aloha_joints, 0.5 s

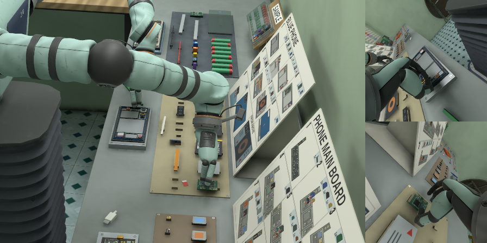R joints 101 36 -110 67 -126 108 -72, 588 -232 27, 0 1 -100, -5 -100 -1, 25, tips 13 13 90, 13 66 91, 5 36 62. L joints 89 63 -95 119 108 -36 -15, 392 79 31, -1 0 -100, 0 100 0, 0, tips 15 -31 91, 15 -47 92, 5 -38 52. Torso joints 229. Base. Camera 530 -1356 853, -1 86 -52, 100 4 5
[1.555, 1.091, -1.665, 2.082, 1.893, -0.631, -0.270, 0.00, 0.015, -0.031, 0.091, 0.015, -0.047, 0.092, 0.005, -0.038, 0.052, 1.757, 0.636, -1.927, 1.167, -2.198, 1.887, -1.263, 0.31, 0.013, 0.013, 0.090, 0.013, 0.066, 0.091, 0.005, 0.036, 0.062, 0.229, 0.000, 0.000, 0.000]

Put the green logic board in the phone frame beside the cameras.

[1.534, 1.080, -1.661, 2.066, 1.898, -0.635, -0.314, 0.00, 0.015, -0.035, 0.089, 0.016, -0.043, 0.090, 0.005, -0.037, 0.053, 1.730, 0.620, -1.932, 1.151, -2.206, 1.869, -1.245, 0.32, 0.013, 0.013, 0.090, 0.013, 0.066, 0.092, 0.005, 0.037, 0.062, 0.229, 0.000, 0.000, 0.000]
